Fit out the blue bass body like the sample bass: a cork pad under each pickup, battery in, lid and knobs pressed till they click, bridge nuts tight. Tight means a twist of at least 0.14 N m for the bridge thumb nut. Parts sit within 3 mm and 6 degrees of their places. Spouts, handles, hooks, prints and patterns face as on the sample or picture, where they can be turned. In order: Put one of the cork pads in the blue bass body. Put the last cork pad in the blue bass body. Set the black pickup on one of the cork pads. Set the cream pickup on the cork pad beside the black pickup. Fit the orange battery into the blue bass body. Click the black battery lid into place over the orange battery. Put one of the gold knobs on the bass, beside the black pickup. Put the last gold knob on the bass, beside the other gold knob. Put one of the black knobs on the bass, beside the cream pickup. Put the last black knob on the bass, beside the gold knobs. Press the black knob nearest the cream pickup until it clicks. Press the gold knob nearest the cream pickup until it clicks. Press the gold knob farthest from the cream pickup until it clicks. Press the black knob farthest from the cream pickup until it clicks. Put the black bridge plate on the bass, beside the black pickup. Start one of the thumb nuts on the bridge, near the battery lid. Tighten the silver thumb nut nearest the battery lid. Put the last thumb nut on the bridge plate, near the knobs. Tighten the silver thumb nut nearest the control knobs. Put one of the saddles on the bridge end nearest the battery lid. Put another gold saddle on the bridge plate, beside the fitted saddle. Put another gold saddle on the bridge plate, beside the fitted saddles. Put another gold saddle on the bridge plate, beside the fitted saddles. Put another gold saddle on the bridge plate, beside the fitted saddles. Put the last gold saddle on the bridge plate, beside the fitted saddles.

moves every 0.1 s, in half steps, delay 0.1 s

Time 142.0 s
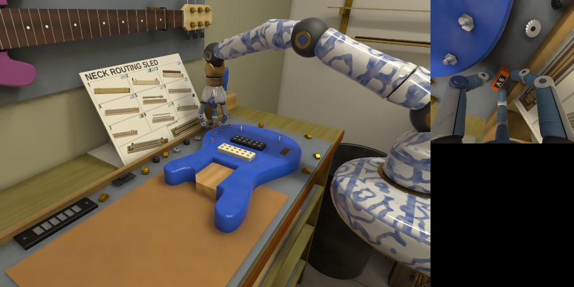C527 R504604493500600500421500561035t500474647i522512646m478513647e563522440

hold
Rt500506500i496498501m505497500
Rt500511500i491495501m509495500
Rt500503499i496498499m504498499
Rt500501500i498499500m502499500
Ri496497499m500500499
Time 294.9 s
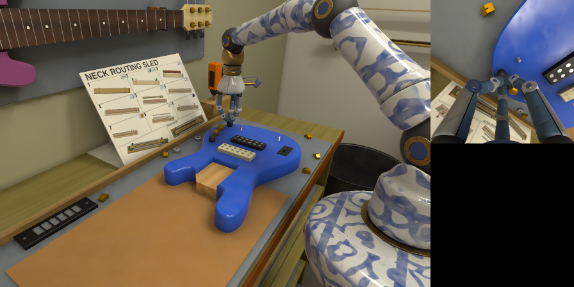C527 R518591478500600500467500406000t500496645i506506648m493505647e566507417

Rt500502499i493494497m508496496
hold
hold
R501524504t500502501i494494498m508496497
R502502506t500497502i499497500m503498499
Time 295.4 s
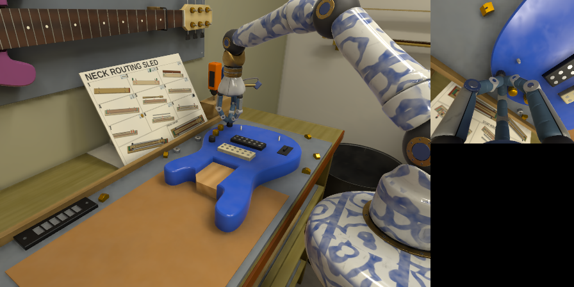C527 R518592478499600501467500406000t500495644i505505645m492505646e566507417

R502486506t500491503i506501501m496502500
R501472502t500488502i509502500m494503500
R499466498t500491501
R500474500
R501486502
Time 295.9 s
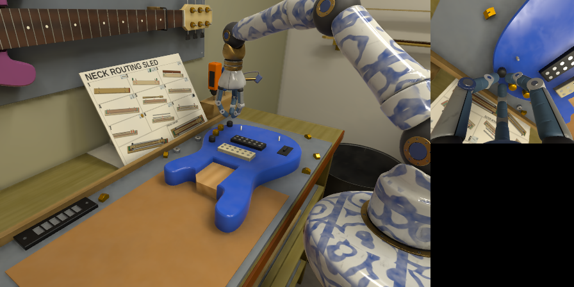C527 R519586478500600500467500406014t500484647i513508646m487507647e566506416

R500496500
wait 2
Rm499500500
R500500500t500490503i508504503m492505503
Rt500469507i526515507m473515506
Rt500450504i545526504m455526503
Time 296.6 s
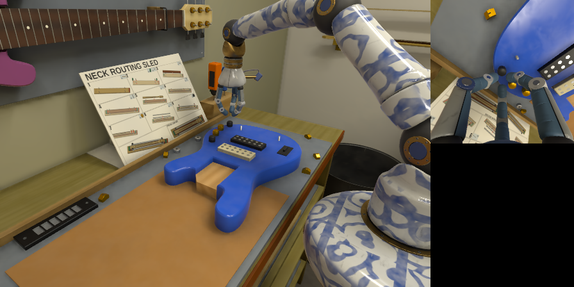C527 R518585478500600500467500406019t500482647i515509647m485509647e566505415

Rt500449498i548528497m452528497
Rt500462494i535520494m465521494
Rt500480494i519511494m481511494
hold
hold
